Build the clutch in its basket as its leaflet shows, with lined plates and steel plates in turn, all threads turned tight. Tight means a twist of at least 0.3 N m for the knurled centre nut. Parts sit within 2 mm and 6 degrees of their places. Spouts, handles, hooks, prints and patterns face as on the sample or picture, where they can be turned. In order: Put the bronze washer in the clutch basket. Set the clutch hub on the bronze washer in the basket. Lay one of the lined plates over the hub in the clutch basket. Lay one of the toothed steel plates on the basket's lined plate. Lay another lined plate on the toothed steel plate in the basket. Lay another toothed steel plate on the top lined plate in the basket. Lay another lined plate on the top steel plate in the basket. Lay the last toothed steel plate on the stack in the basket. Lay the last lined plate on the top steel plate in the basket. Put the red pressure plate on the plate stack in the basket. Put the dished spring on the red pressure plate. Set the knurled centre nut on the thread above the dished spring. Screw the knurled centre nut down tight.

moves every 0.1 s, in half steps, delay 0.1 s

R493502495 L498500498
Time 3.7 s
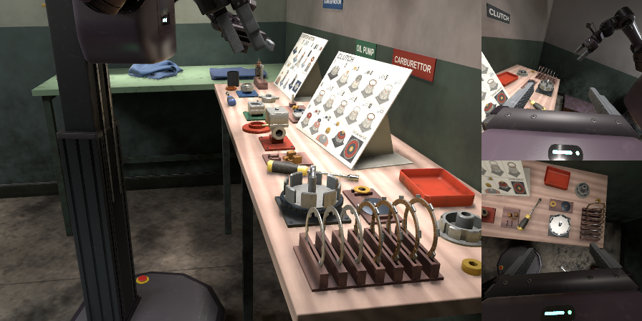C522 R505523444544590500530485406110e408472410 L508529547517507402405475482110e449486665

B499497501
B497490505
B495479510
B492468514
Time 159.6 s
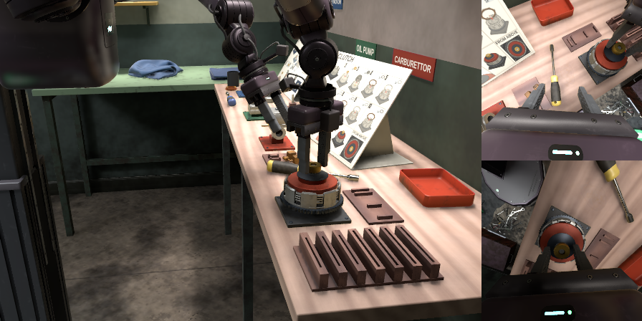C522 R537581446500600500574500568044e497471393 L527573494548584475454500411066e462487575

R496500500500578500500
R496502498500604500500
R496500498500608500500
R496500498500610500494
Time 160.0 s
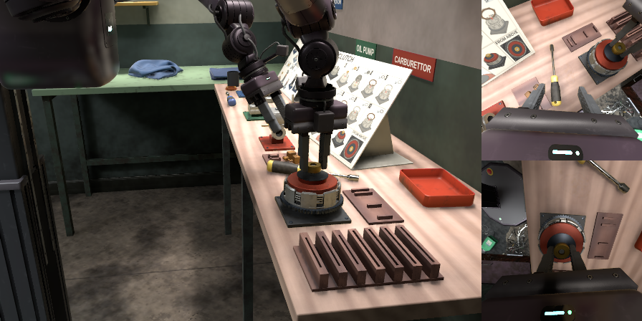C522 R537581446500600500598500518030e498475391 L527573493548584475454500411066e462487575

R496500498500610500500
R496500498500608500500
R496500498500608500500
R496500498500610500500e506524508
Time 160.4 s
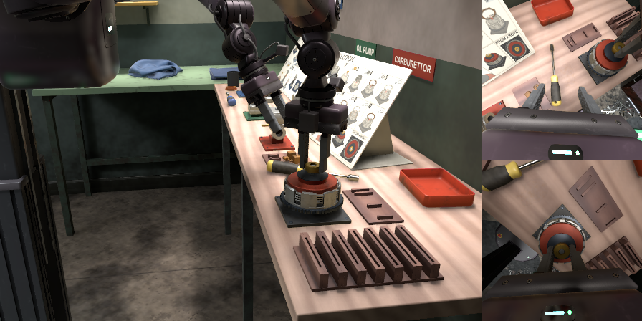C522 R537581446500600500580500440030e498481388 L527573494548584475454500411066e462487575

R496500498500610500500
R496500498500610500500e506514514
R496500498500610500500
R496500498500608500500e505502518
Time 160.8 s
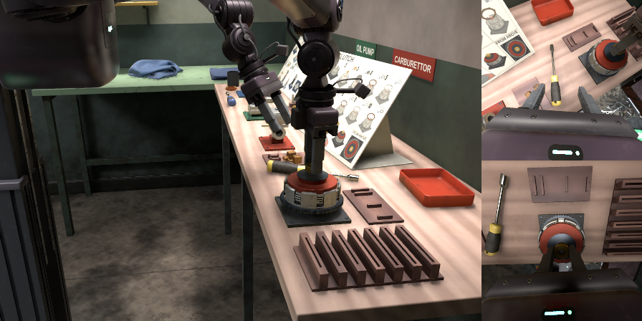C522 R537581446500600500509500400030e499485387 L527573494548584475454500411066e462488575

R496500498500608500500
R496500498500610500500e505502518
R496500498500610500500
R496500498500608498500e505504518
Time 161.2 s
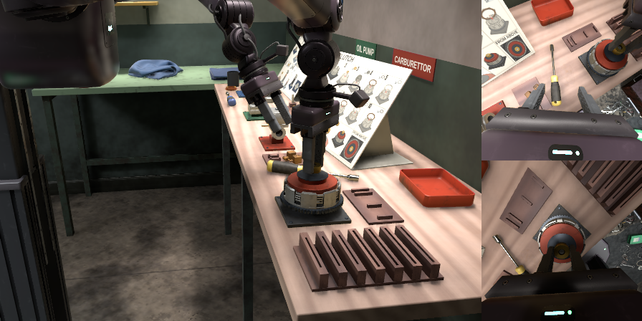C522 R537581446500600500425500434030e499486387 L527573494548584475454500411066e462487575

R496500498500608498500e505506518
R496500498500610500500e505498520
R496500498500610500500
R496500498500608498500e505504518
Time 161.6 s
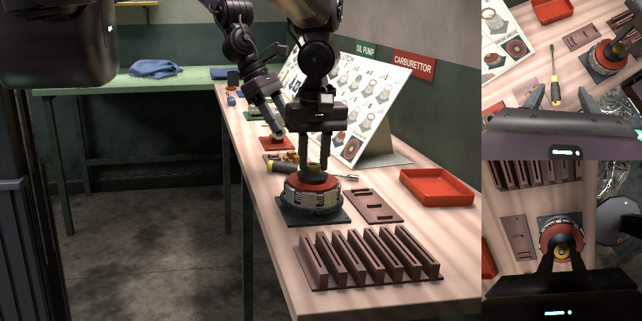C522 R537581446500600500400500500030e499485387 L527573494548584475454500411066e462487575

R496500496500610500500
R496500496500610500500e505504518
R496500498500610498500
R496500498500608500500e505502518
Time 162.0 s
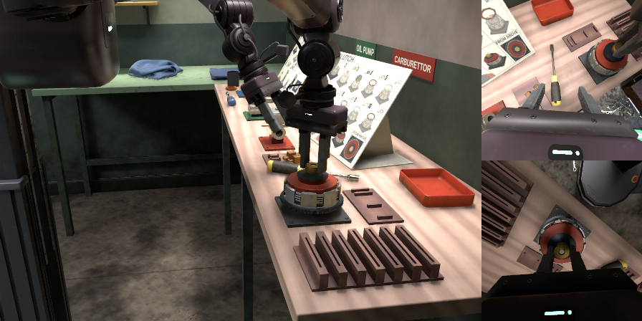C522 R537581446500600500433500574030e499485387 L527573494548584475454500411066e462487575

R496500498500602500500
R496500498500562500500e505504518
R496500498500522500500
hold
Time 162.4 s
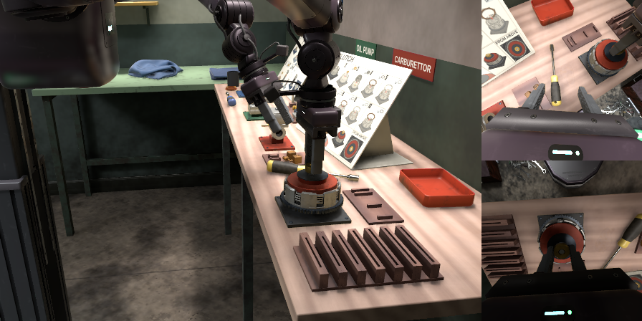C522 R537581446500600500485500599030e499485387 L527573494548584475454500411066e462487575

hold
R496500498500520500514
R496500498500532500500
R496500498500488500500
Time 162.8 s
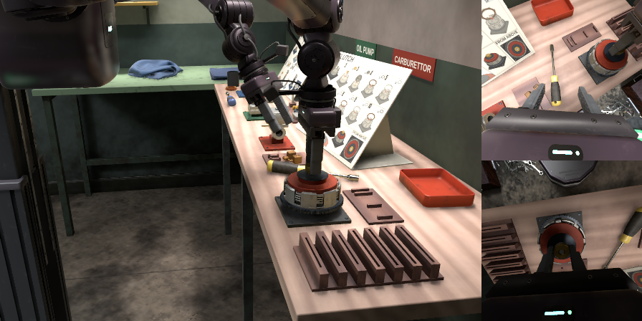C522 R537581446500600500495500600030e499486387 L527573494548584475454500411066e462487575

R496500498500430500500
R496500498500402500500
R496500498500398500500e505480528
R496500500500398500500
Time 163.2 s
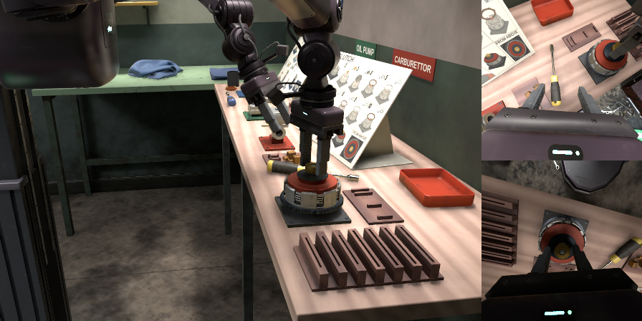C522 R537581446500600500447500585044e499484387 L527573493548584475454500411066e462487575

R498500500500398498500
R496502500500398500500e503482526
R496500498500400500500
R498498498500400500500
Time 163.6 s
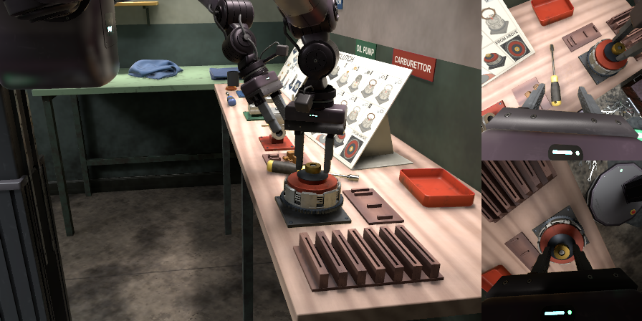C522 R537582446500600500403500523044e498478389 L527573494548584475454500411066e462488575

R496500500500400500500e505498524
R496502498500398500500
R496502498500398498500e505508516
R496500498500398498500
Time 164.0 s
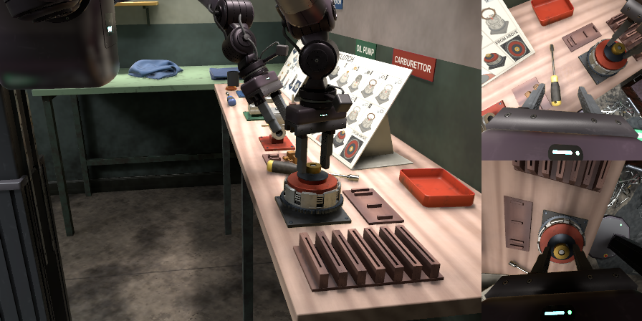C522 R537581446500600500414500449044e498475391 L527573494548584475454500411066e462488575

R496500498500398500500e507512516
R498500500498400500500e508516514
R496502498498400500500
R496500500500398500500e506512514
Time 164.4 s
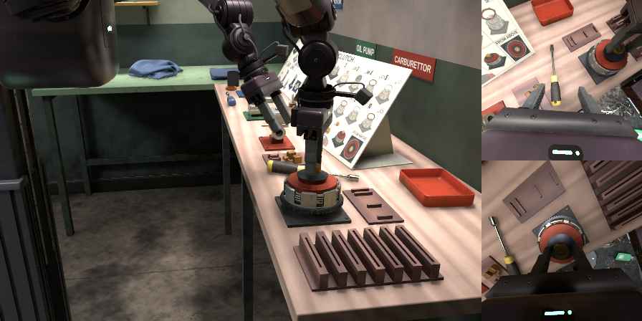C522 R537582446500600500474500403044e498475391 L527573494548584475454500411066e462487575

R498498500500398500500
R496502496500400500500e506510514
R496500498500400500500e506510512
R496502498500398500500e507514516
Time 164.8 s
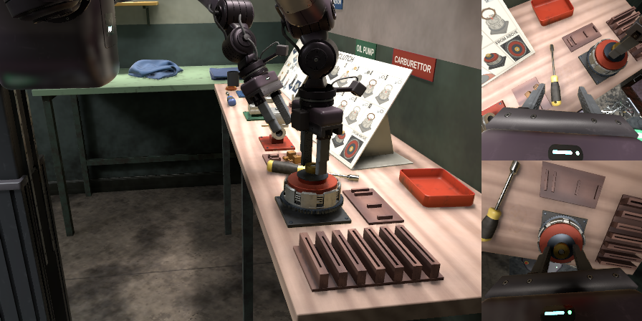C522 R537581446500600500549500413044e498475391 L527573494548584475454500411066e462488575

R498500500500398500500e507512518
R496500498500398500500e505508516
R496500498500398500500e505508516
R496500498500400500500e505508516
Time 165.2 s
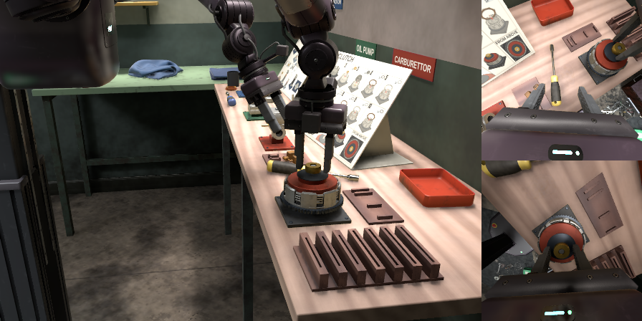C522 R537581446500600500596500472044e498475391 L527573494548584475454500411066e462487575

R496500498500400500500e507512518
R496502498500398500500
R498502498500402500482
R498500500500418500500
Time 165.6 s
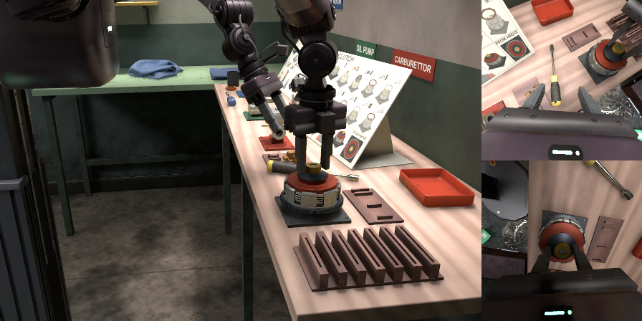C522 R537582446500600500589500546044e498474391 L527573493548584475454500411066e462487575

R496500500500448500500
R496500498500514500500
R496500500500578500500
R496500498500606500500
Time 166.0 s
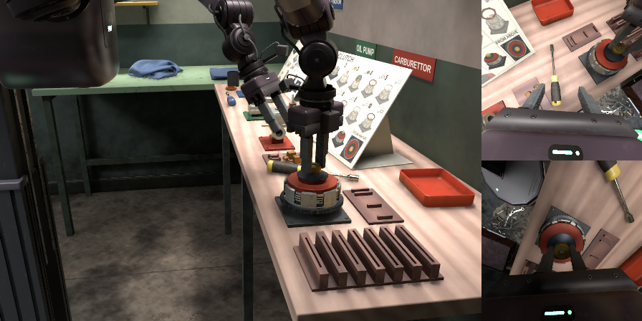C522 R537581446500600500582500558030e497472393 L527573494548584475454500411066e462487575

R496500498500610500500
R496500498500608500494
R496500498500608500500
R496500498500610500500
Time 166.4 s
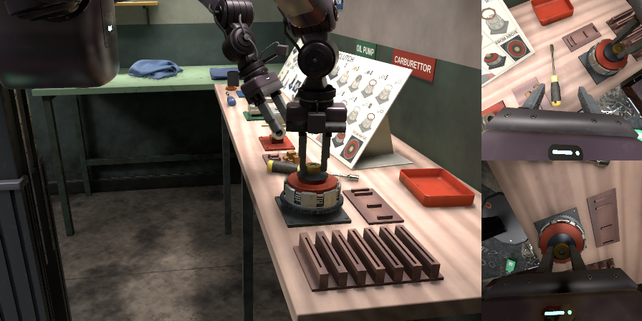C522 R537581446500600500598500479030e498478389 L527573494548584475454500411066e462487575

R496500498500610500500
R496500498500610500500
R498500498500610500500e506522510
R498500498500608500500e505508516
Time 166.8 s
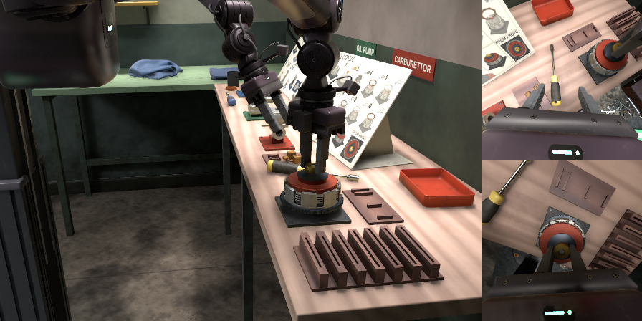C522 R537582446500600500550500413030e499485387 L527573494548584475454500411066e462487575

R498500498500608498500e505506518
R498500498500610498500e505506518
R498500498500610498500e505504518
R498500498500608498500e505504518
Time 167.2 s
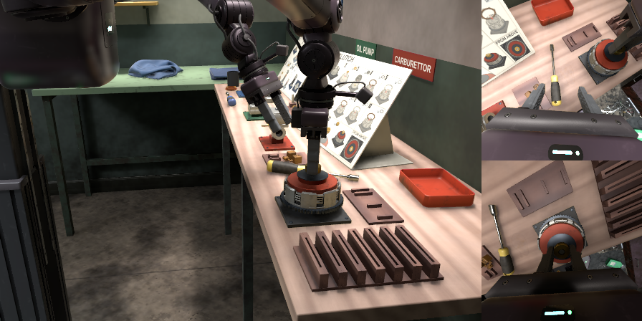C522 R537582446500600500470500405030e499485387 L527573494548584475454500411066e462487575

R498500498500608498500e505508516
R498500496500608498500e505506518
R498500496500610498500e505508518
R496500496500610498500e505506518
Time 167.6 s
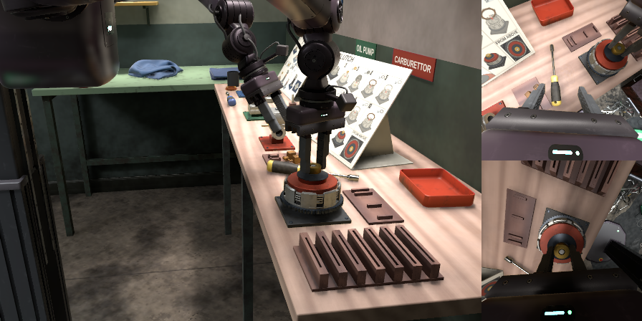C522 R537582446500600500409500458030e499485387 L527573494548584475454500411066e462487575

R496500496500610498500e505506518
R496500496500610498500e505502520
R496500496500610498500e505508518
R496500496500608498500e505508518
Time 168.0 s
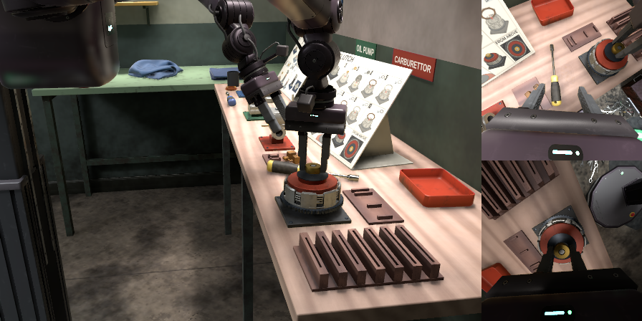C522 R537582446500600500408500539030e499485387 L527573494548584475454500411066e462487575

R496500496500608498500e505508518
R496500496500608500500e505504518
R496500496500602500500
R496500496498564500500
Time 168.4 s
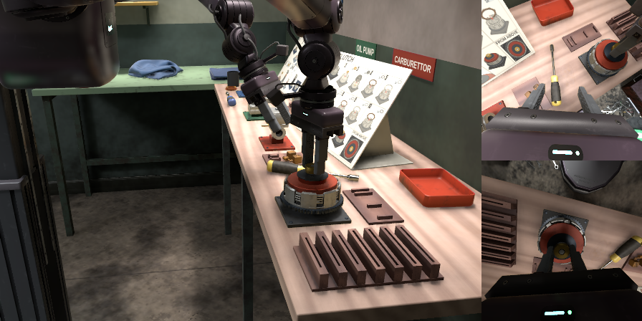C522 R537582446500600500466500594030e499485387 L527573494548584475454500411066e462487575

hold
hold
hold
R496500498498522500514
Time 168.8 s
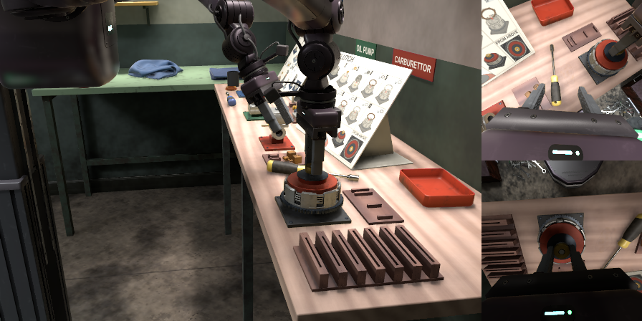C522 R537582446500600500484500599030e499487386 L527573494548584475454500411066e462487575

R496500498498532500500e505504516
R496500498500484500500
R496500498498424500500
R496500498498394500500e505482524
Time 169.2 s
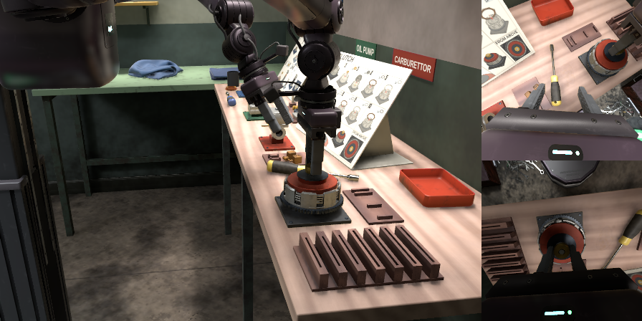C522 R537582446500600500480500598034e499487386 L527573494548584475454500411066e462488575

R496500500500390500500
R496500498500392500500e503478524
R494500500500392500500
R496500500500390500500
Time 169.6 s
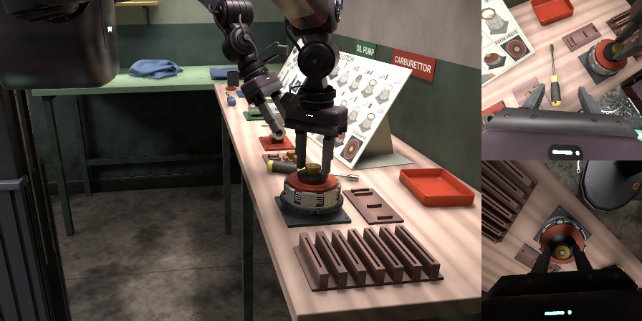C522 R537582446500600500414500552044e498481388 L527573493548584475454500411066e462488575

R496502498500392500500e503480528
R498500498500392500500
R498500500500392500500e505498524
R496500500500392500500e506510514
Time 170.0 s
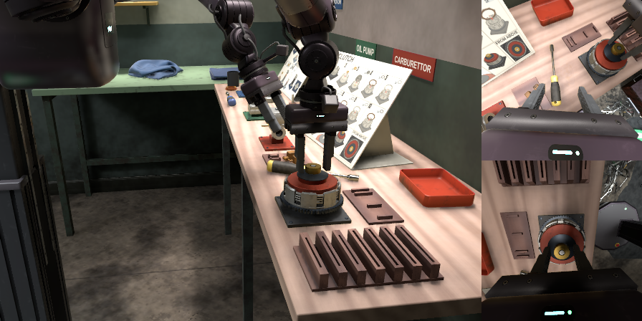C522 R537582446500600500404500472044e498475391 L527573494548584475454500411066e462487575

R496500498500392500500e506510514
R496500498500392500500e506512512
R496502498500396500500
R496502498500422500500e505508516
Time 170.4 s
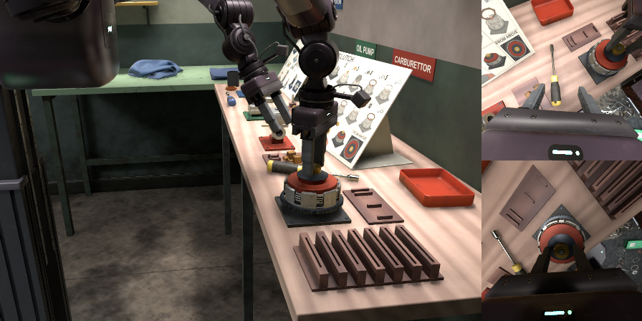C522 R537582446500600500455500411044e498476391 L527573493548584475454500411066e462488575

R496500500500450498500e508516514
R496500498500462498500
R496500498500464500500
R498500498500464500500
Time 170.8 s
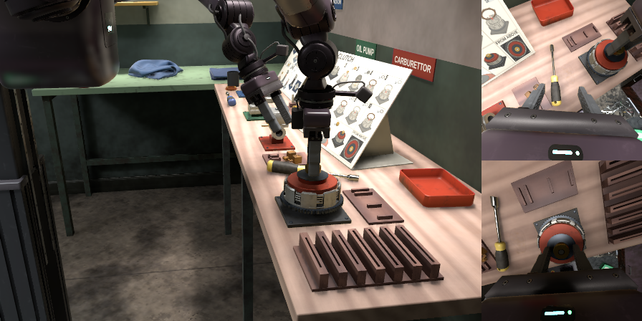C522 R537582446501600500494500400044e498475391 L527573494548584475454500411066e462487575

R498500500500460500500e507514518
R496500500500434500500
R496502498500412500500e506512512
R496500498500426500500
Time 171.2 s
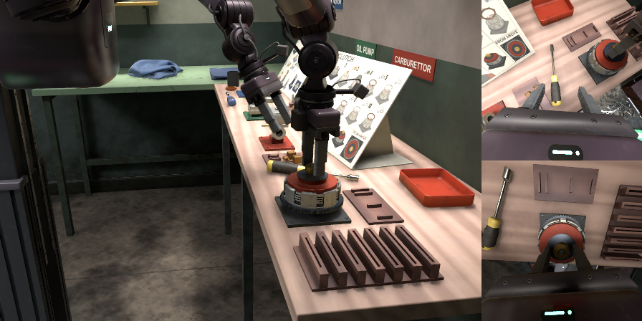C522 R537582446500600500537500407044e498475391 L527573494548584475454500411066e462487575

R496502498500450500500
R496500498500462500500
R496500498500464500500e507516516
R498500500500464500500e508522510
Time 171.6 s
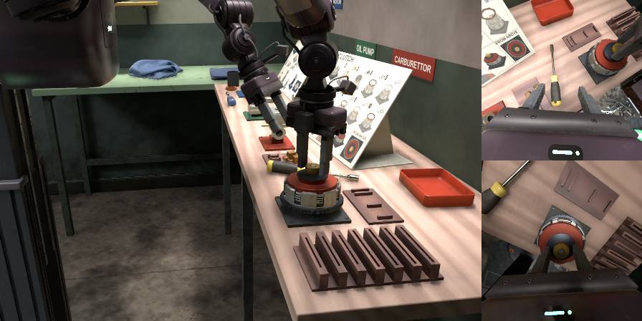C522 R537582446500600500570500428044e498474392 L527573494548584475454500411066e462487575

R498502498500460500500
R496500498500434500500e505508516
R494500500500408500500e505506518
R496500498500394500500e506510514
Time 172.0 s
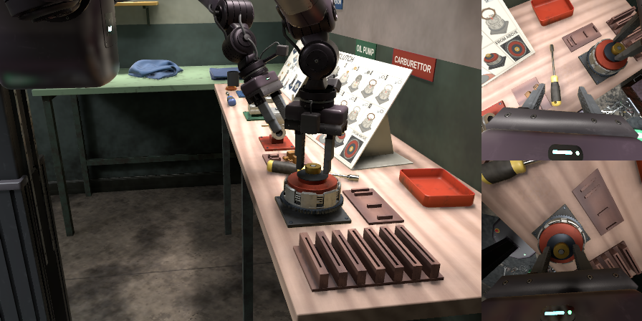C522 R537582446500600500593500464044e498475391 L527573494548584475454500411066e462488575

R498500498500392500500e505508516
R496502498500392500500e505508516
R496500500500394500481
R496500500500414500500
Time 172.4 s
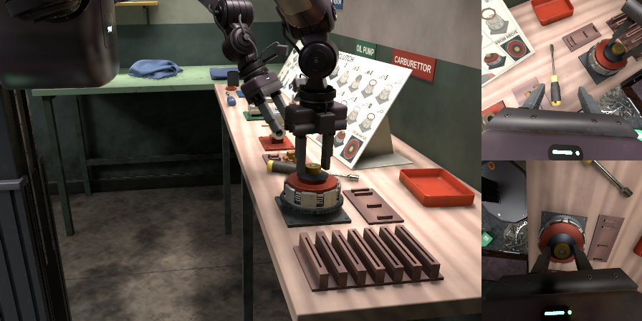C522 R537582446500600500585500552044e498474392 L527573493548584475454500411066e462488575

R498500500500448498500
R498500498500514498500
R496500498500578500500
R496500498500606500500
